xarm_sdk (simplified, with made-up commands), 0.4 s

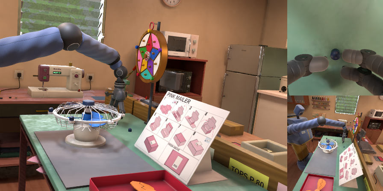R 865 252 898, 0 0 -100, -30 95 0, 18, tips 0 -21 159, 15 20 160, -15 20 160. Base. Camera 639 -1498 1333, 20 97 -16, 98 -19 10
arm.set_servo_cartesian([864.7, 252.2, 898.2, 179.9, 0.1, -162.7])
arm.set_gripper_position(103)
arm.move_thumb(0.0, -21.4, 158.5)
arm.move_index(15.2, 19.6, 160.3)
arm.move_middle(-15.2, 19.5, 160.3)
base.move(0.0, 0.0, 0.0)

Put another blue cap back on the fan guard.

arm.set_servo_cartesian([864.6, 250.3, 898.0, 180.0, 0.1, -162.7])
arm.move_thumb(0.0, -21.0, 158.4)
arm.move_index(15.2, 19.7, 160.2)
arm.move_middle(-15.2, 19.6, 160.2)
base.move(0.1, 0.0, 0.0)
